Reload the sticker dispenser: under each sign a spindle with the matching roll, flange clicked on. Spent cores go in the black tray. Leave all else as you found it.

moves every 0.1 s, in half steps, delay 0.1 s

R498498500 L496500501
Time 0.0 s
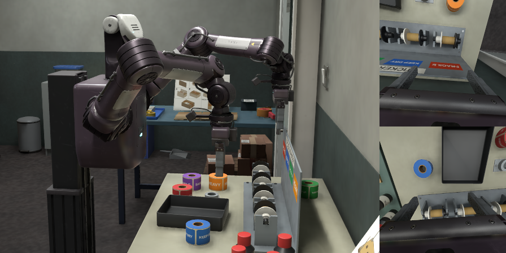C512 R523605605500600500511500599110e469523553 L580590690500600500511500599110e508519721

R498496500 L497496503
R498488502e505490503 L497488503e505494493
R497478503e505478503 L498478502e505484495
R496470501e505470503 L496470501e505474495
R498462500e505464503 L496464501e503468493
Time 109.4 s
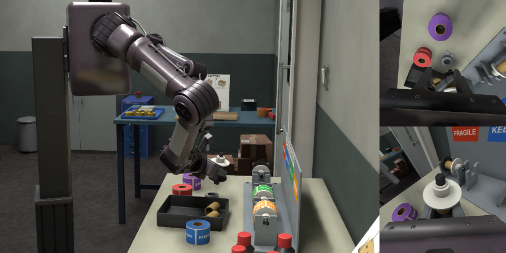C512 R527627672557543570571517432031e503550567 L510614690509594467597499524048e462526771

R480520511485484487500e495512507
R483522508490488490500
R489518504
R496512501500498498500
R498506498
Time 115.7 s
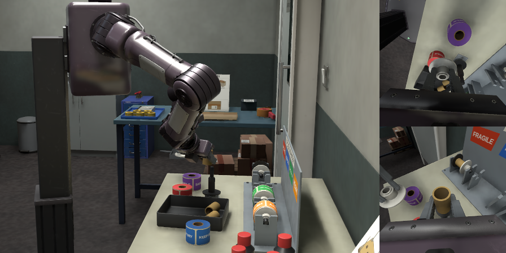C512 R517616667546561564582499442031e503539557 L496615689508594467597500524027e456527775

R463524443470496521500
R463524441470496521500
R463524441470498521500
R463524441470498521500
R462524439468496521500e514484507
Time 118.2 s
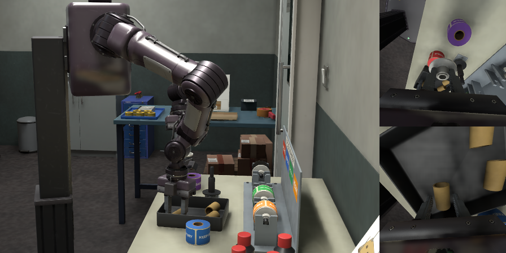C512 R490650621498600496587500450044e508538563 L496615689508594467597500524027e456527775

hold
hold
R500500500
hold
hold
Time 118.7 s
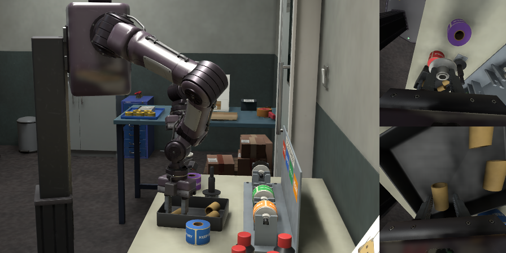C512 R491650621498600496587500450044e508538563 L496615689508594467597500524027e456527775

hold
R498488498
R498476498
R504462499503502497500
R512448497505502497540e497464476
R528444496511500494540
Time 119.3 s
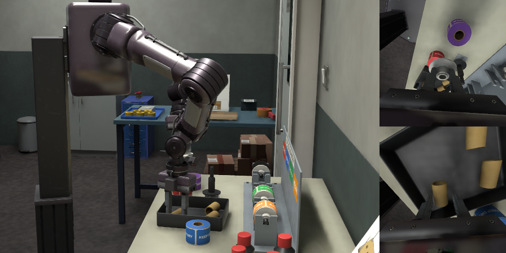C512 R491645621499600497586500450044e508535561 L496615689508594467597500524027e456527775

R546446494518500490540
R563454490528500486540
R576460490531500481535
R579462489533500481500
R580462491533500481500
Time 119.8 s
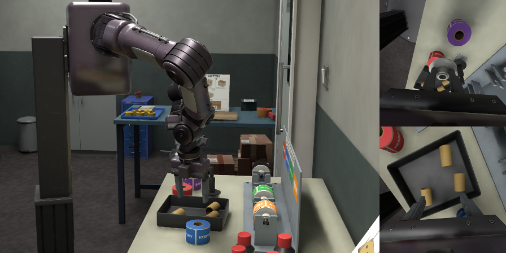C512 R506631619510598516586500449083e496522543 L496615689508594467597500524027e456527775

R574466490531500481500
R562470493527500484500
R542478495518500490500
R524486497511500494500
R510492500
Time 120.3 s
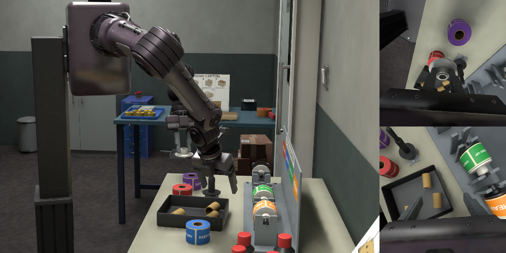C512 R524623617523588541586501450090e481517533 L496615689508594467597500524027e456527774

hold
hold
hold
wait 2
R497500503
hold
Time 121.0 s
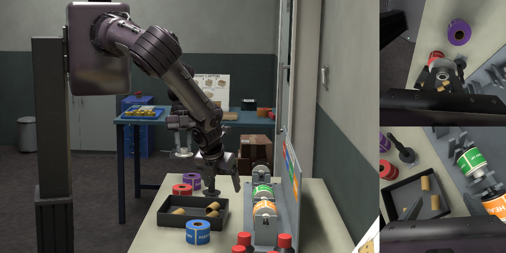C512 R525622616524587543586501450090e480516532 L496615689508594467597500524027e456527774

R496500501
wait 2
B499500499
B495497489
B489494474
R495498497 B484492464
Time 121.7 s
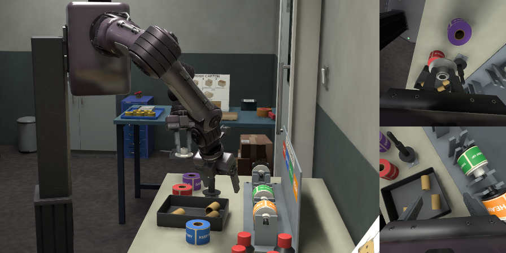C512 R524622615525587542586501449090e478516531 L496615688507594467597500523027e456527773

B485493467
B492496482
hold
hold
hold
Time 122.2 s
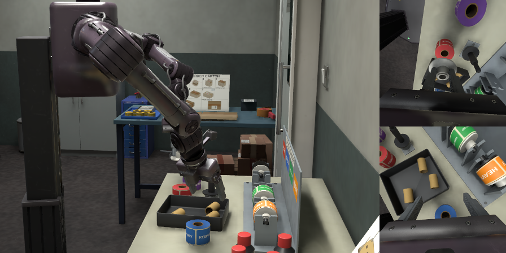C512 R514622600529587540581501441090e463516522 L493614675505594467599500514027e462527765

hold
hold
hold
hold
hold
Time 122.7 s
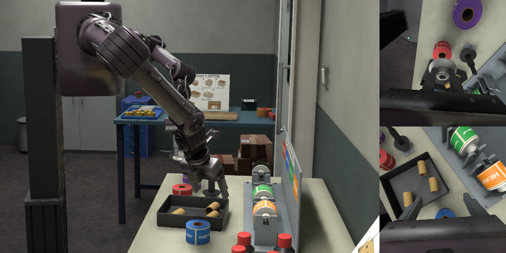C512 R516622602528587540581501441090e463516523 L494614677505594466599500514027e462527766

hold
R496498501502500498500
R488498492505500495500
R478502484511500494500
R473506479516500490500
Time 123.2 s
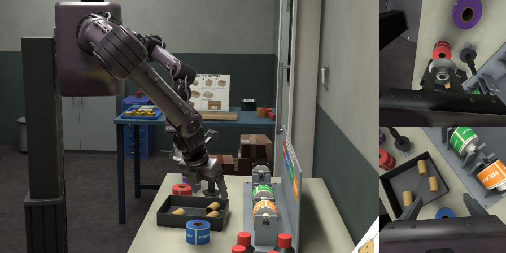C512 R515622601530586541581500441090e461516522 L494615677505594466599500514027e462527766

R473516471519500486500
R479526468521500483500
R484532473519500484500
R489532480515500486500
R493524487510500492500
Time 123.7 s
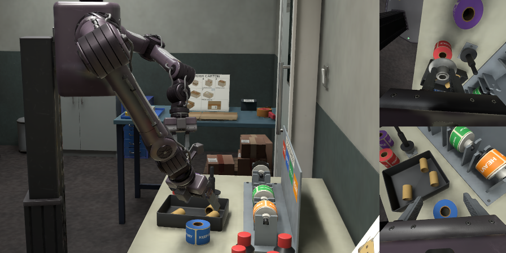C512 R509628594540573555581501441090e454515520 L494615677505594467599500514027e462527766

R496514491505500495500
R497506497
hold
hold
hold
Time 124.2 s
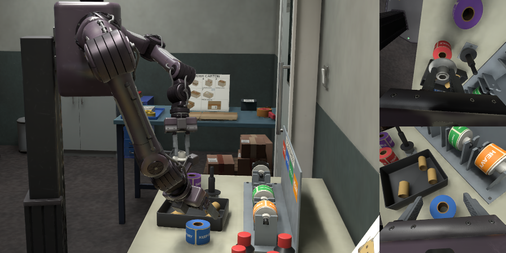C512 R509632591543568559581500442090e457518521 L494615677505594467599500514027e462527766

hold
hold
hold
R500498502
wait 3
R496502501
R496510501
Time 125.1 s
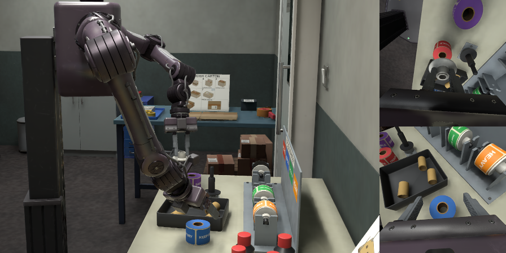C512 R509632591543569559581500442090e457518521 L494615677505594467599500514027e462527766

R496520501
R496530501
R496538501e521532512
R494544501502500498500e519536512
R494540499
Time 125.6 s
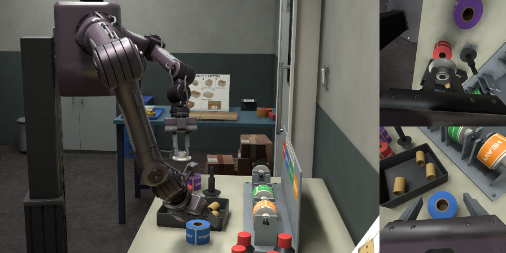C512 R509639591543568559581500442090e461523523 L494615677505594467599500514027e462527766

R496532501500500500460 L496498501
R496522501500500500460
R498514500500500500460
hold
R498500502500500500460
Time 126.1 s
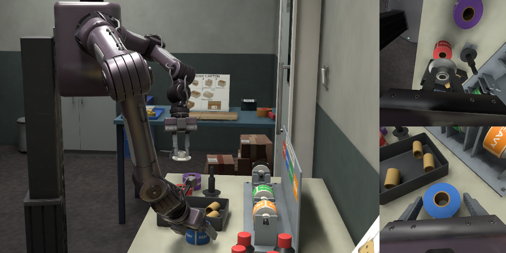C512 R508647591543568560581500442088e465529526 L494614677505594467599500514027e462527766

R497498503500500500460
R497498503500500500490
R498498500500500498490
R498498500500500498490
hold
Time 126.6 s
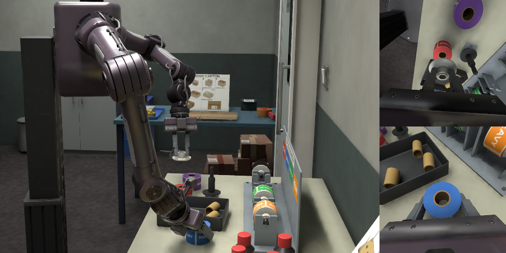C512 R508648591543568560581500442067e465530526 L494615677505594467599500514027e462527766

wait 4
R498492502
R498482502
R500466502
R500454500498500502500
R499440504497500503500
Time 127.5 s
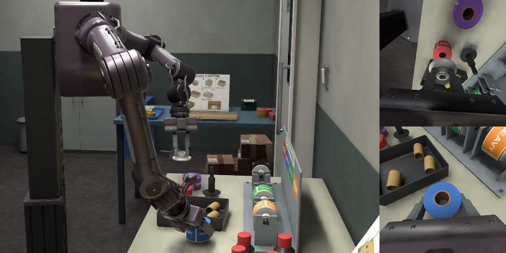C512 R508644591543568560581500442067e463527524 L494615677505594467599500514027e462527766

R501430512495500505500
R504428526491500508500
R506434538488500509500
R505450544490502508500
R506464546493502506500
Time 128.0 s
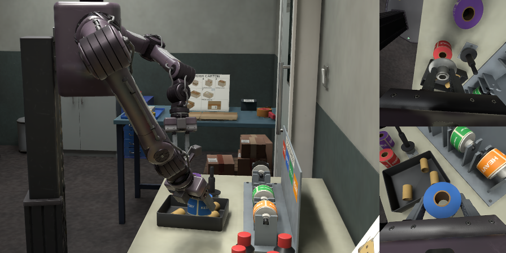C512 R509626596539574554581500441067e454515520 L494614677505594467599500514027e462527766

R504478538
R502490526
hold
R499498504
hold
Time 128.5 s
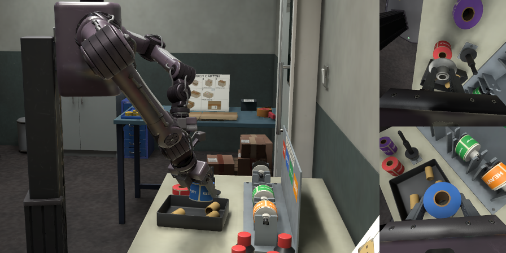C512 R511622604538577552580501441067e456516520 L494615677505594466599500514027e462527766

hold
B500500501
R496498501 B504503510
B510507525
B514510535
B512509531
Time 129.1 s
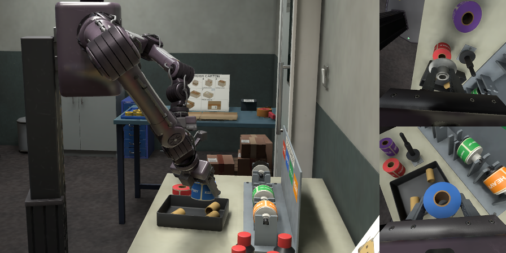C512 R513621608536577553582501443067e462516524 L494614680506594467598500518027e460527769

B506504516
hold
hold
hold
hold
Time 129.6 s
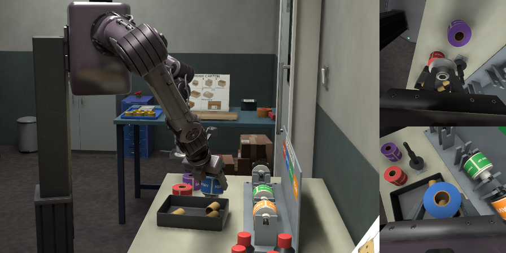C512 R518621618533577555586500448067e471516529 L495614689508594467597500524027e455527775

hold
hold
hold
hold
hold
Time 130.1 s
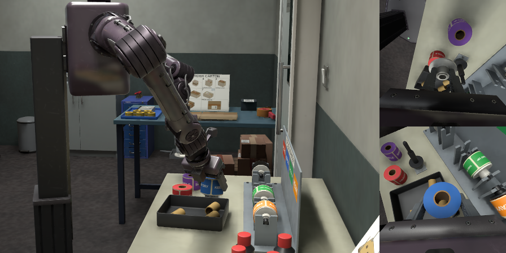C512 R519622618533577555586501448067e472516529 L496615689508594467597500524027e455527774

R496496509 L496498499
R499492525
R504488546502502498500
R505484569503504497500
R502480585505504497500
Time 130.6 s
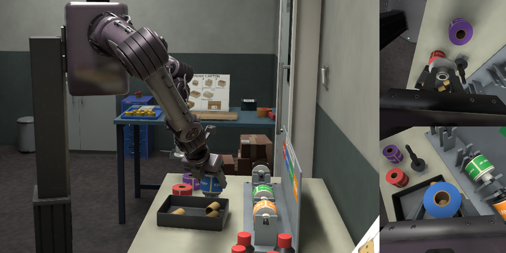C512 R519620623534576555585500448067e474518530 L495615689508594467597500524027e455527774

R502476596505504495500
R502476602505504495500
R502476602507504496500
R502476602507504496500e564540558
R503476600505504495500
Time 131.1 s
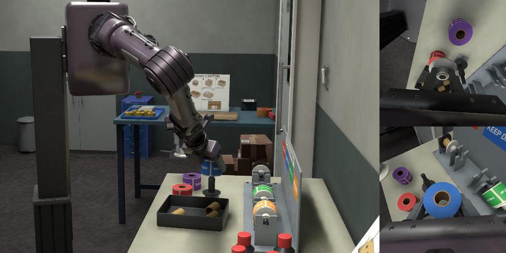C512 R520615649538572558583500444067e489529540 L495615689508594467597500524027e455527774

R503482591505504495500
R502492577
R500502555503502497500
R499508535
R497512515
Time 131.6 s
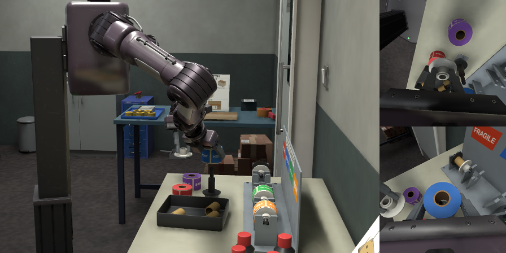C512 R521612672543569559581500442067e501539556 L495615689508594467597500523027e455527774

R497510503
hold
R500500498
hold
hold
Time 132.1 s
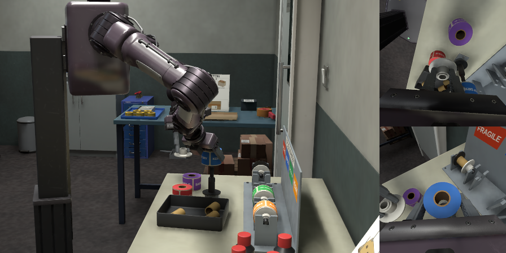C512 R521614674543568559581500442067e502541559 L495615689508594467597500524027e455527774

R498502500
R498506500
R498514500
R498524500
R498534500
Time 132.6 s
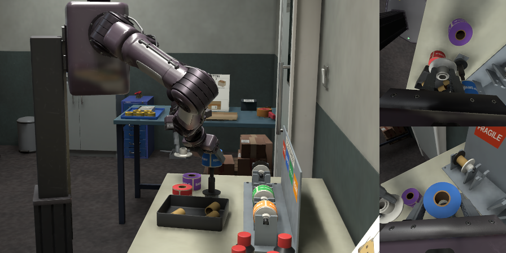C512 R522616674543568559581500442067e502542559 L495615689508594467597500524027e455527774

R498538500
R498536498
R498534498
R498534498
R496536499
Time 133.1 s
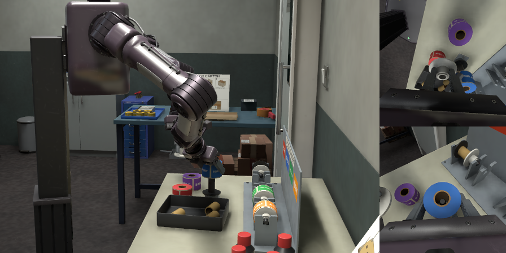C512 R522627675543568559581500442067e501546562 L495615689508594467597500524027e455527774

R496540499e504514518
R498540500
R500532500
R498524498
R498516498
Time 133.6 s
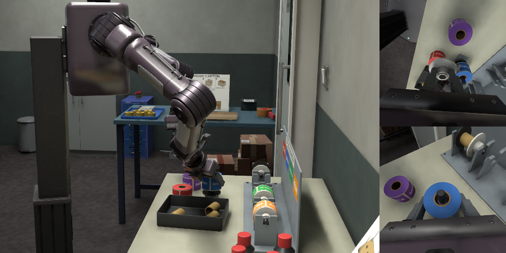C512 R522637675543568560581500442067e501551567 L495615689508594467597500524027e455527774

R498508498500500500515
hold
hold
hold
R498500498
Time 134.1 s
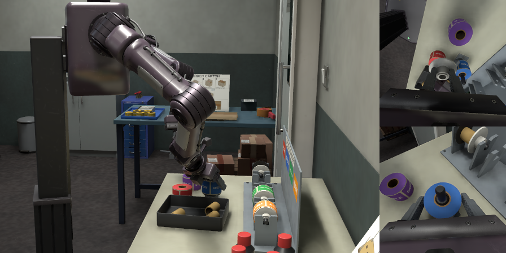C512 R522640675543568559581500442082e501552568 L495615689508594467597500524027e455527774

hold
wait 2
R498498500503500497500 L507498492
R498496498507500494500 L517496486
R500498498512500491500 L533494474
R500498498516502488500 L551494462
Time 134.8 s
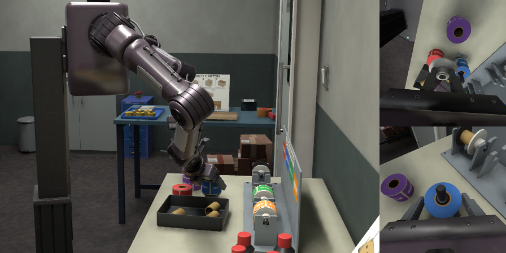C512 R522639675545565562581500442082e500552567 L498614687508594467597500524027e457527773

R500498500518502488500 L565494451500500500500
R500498500516500488460 L572494445498500498500
R500498500510500492460 L565500451
R498498500505500495460 L551508462
L532516477
